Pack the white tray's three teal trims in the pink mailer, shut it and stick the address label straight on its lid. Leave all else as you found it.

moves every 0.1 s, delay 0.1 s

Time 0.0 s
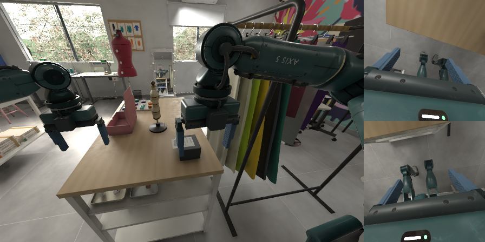C530 R512556309500600500597500524110e586515309 L420569326500600500597500524110e381526264 E486530

hold
E511504
E536515
E568528
E593539
E600542
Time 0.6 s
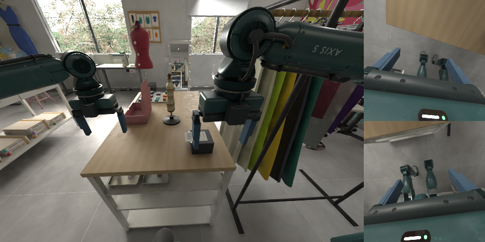C534 R525555306500600500600500507110e598513293 L437568338500600500600500507110e388524283 E496534

E584535
hold
hold
hold
hold
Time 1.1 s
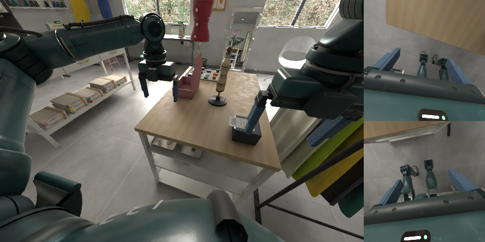C542 R550552293500600500596500473110e614510257 L478565353500600501596500473110e413521318 E516542

hold
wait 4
B500502498
B499504497
B499505496
B499506496
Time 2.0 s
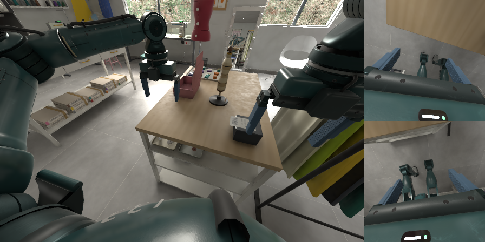C542 R550552293500600500596500473110e615510256 L478565353500600501596500473110e413521318 E516542

B499507495
B499508493
B498509492
B498510491
B498512491
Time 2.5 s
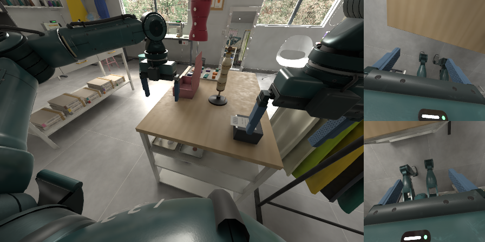C542 R550552293500600500596500473110e615510257 L478565353500600501596500473110e413521318 E516542

B498513490
B498514489
B497515487
B497516486
B497518486
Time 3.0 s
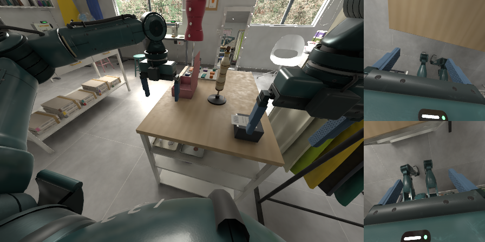C542 R550552293500600500596500473110e615510257 L478565353500600501596500473110e414521318 E516542

B497519485
B497520484
B497521483
B497522482
B496523481
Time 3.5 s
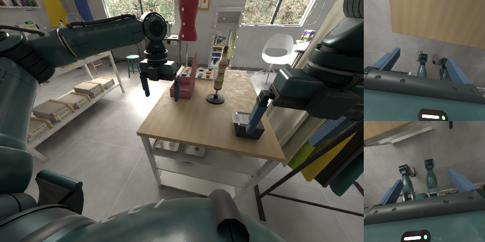C542 R550552293500600500596500473110e615510257 L478564353500600501596500473110e414521318 E516542

B496524480
B496525480
B496526479
B496527478
B495528477
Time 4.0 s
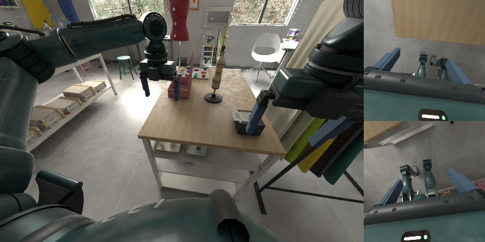C542 R550552293500600500596500473110e616510257 L478565353500600501596500473110e414521317 E516542

B495529477
B495530476
B496531475
B495532474
B495533473
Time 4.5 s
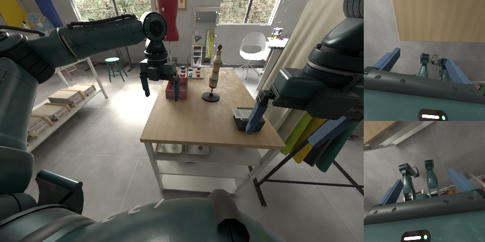C542 R550552293500600500596500473110e616510257 L478565353500600501596500473110e414521317 E516542

B495533473
B495534473
B495535472
B494535471
B494536470
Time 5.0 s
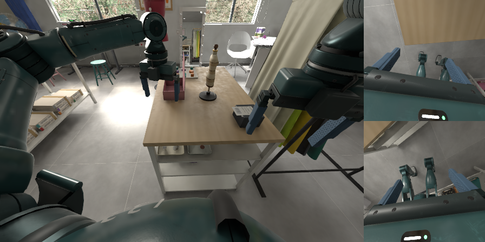C542 R550552293500600500596500473110e616510257 L478565353500600501596500473110e414521317 E516542

B494537470
B495538470
B495538469
B494539468
B494539468
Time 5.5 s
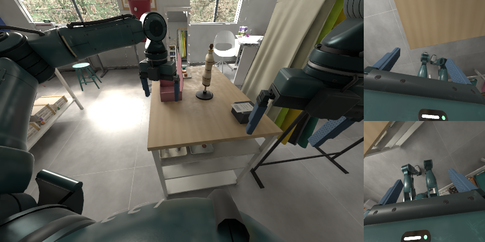C542 R550552293500600500596500473110e616510257 L478565353500600501596500473110e414521317 E516542

B494540468
B494540468
B494541467
B494541467
B494541466
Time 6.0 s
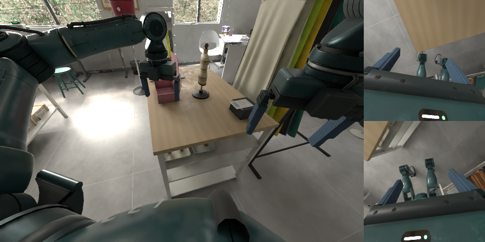C542 R550552293500600500596500473110e616510258 L478564353500600501596500473110e414521317 E516542

B494541466
B494542466
B494543466
B494543466
B494542466
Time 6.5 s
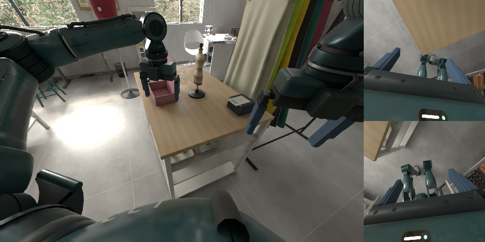C542 R550552293500600500596500473110e617510257 L478565353500600501596500473110e414521317 E516542

B493543465
B493543465
B494543465
B494543465
B494543465
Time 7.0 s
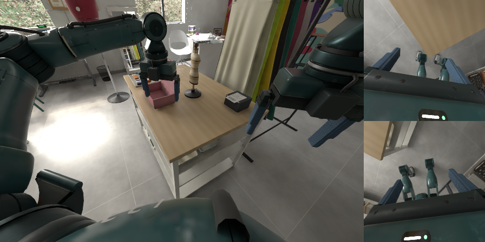C542 R550552293500600500596500473110e616510258 L478564353500600501596500473110e414521317 E516542

B494543465
B494543465
B493543465
B493543465
B494543466
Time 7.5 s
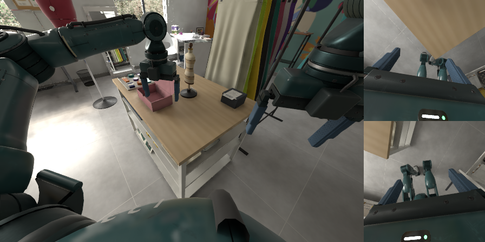C542 R550552293500600500596500473110e616510258 L478565353500600501596500473110e414521317 E516542

B494542466
B494542466
B494542466
B494542466
B494541466
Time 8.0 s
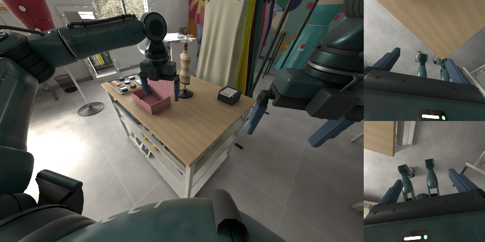C542 R550552293500600500596500473110e616510258 L478564353500600501596500473110e414521317 E516542

B494541467
B494540468
B494540468
B494540468
B494539468
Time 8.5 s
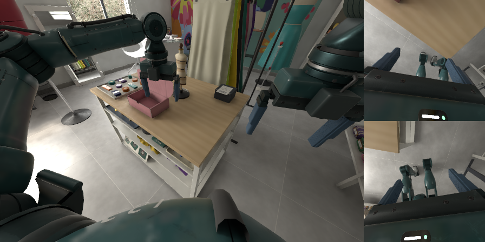C542 R550552293500600500596500473110e616510257 L478565353500600501596500473110e414521317 E516542

B494538468
B494538469
B494537470
B495537471
B495536471
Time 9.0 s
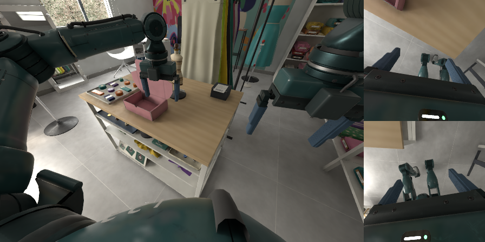C542 R550552293500600500596500473110e616510257 L478565353500600501596500473110e414521317 E516542

B495535471
B495534472
B495534473
B495533473
B495532474
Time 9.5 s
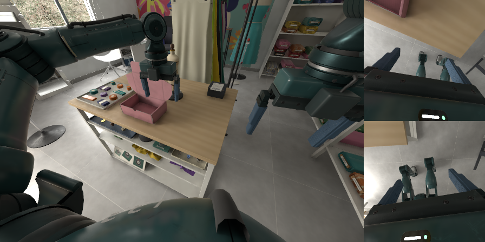C542 R550552293500600500596500473110e616510257 L478565353500600501596500473110e414521317 E516542

B495532474
B495531475
B495530476
B495528477
B496527478
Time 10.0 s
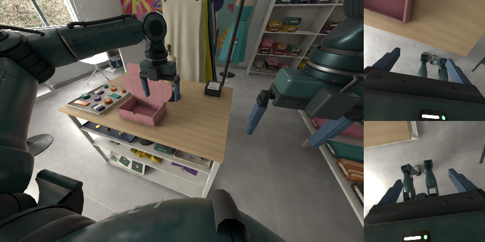C542 R550552293500600500596500473110e616510257 L478565353500600501596500473110e414521317 E516542

B496527478
B496526479
B496525480
B496523481
B496522482
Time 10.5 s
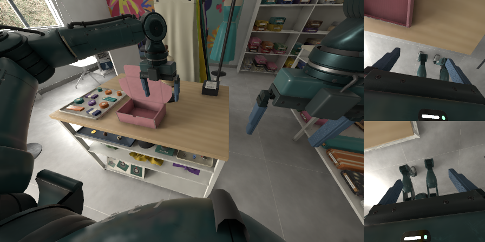C542 R550552293500600500596500473110e616510257 L478564353500600501596500473110e414521318 E516542

B496521483
B497521483
B497520484
B497518485
B497517486
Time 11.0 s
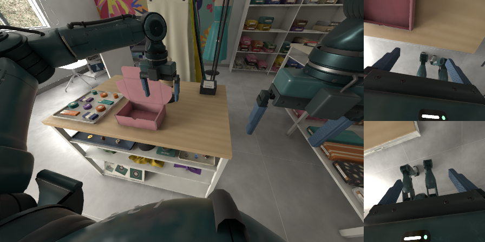C542 R550552293500600500596500473110e615510257 L478565353500600501596500473110e414521318 E516542

B497516487
B498515488
B498514489
B498512490
B498511491
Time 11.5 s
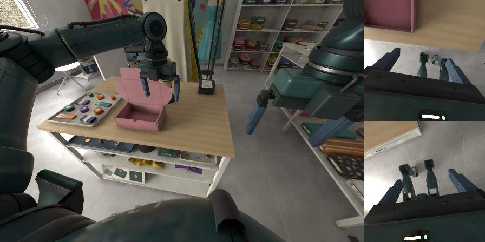C542 R550552293500600500596500473110e615510257 L478565353500600501596500473110e414521318 E516542

B498510492
B498509493
B499508494
B499506495
B499505496
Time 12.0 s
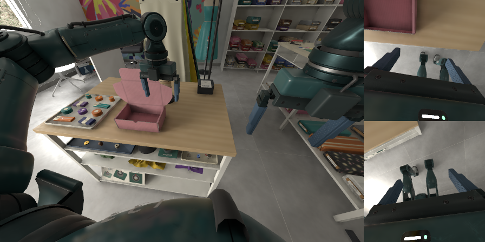C542 R550552293500600500596500473110e615510256 L478564353500600501596500473110e413521318 E516542

B499504497
B500503497
hold
hold
hold
